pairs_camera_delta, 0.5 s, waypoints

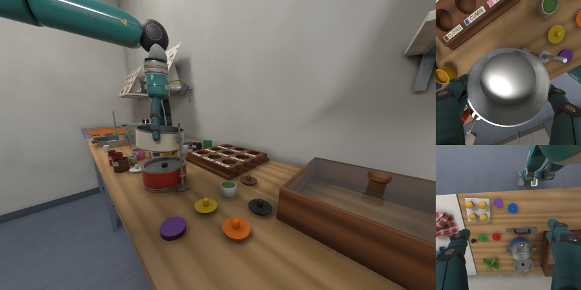R 339 -6 -190, 0 97 24, -70 -17 70, 126, tips 0 -75 146, 12 74 147, -12 74 147. L -163 -42 424, 0 97 25, 16 25 -95, 123, tips 0 70 146, 12 -69 147, -12 -70 147. Base. Head 46 14. Camera 229, 0 -97 -25

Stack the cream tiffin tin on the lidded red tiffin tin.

R: position x=-1 y=-1 z=-1 rotation rx=+0.5 ry=+0.1 rz=-0.2 | L: position x=-2 y=+50 z=+13 rotation rx=-0.8 ry=+0.0 rz=+0.3 grip=-15 thumb thumb_x=+0 thumb_y=-27 thumb_z=+5 index index_x=+0 index_y=+22 index_z=+4 middle middle_x=+0 middle_y=+22 middle_z=+5 | base forward=+1 left=+0 turn_left=+0.0 | head pan=-0.1 tilt=+0.0
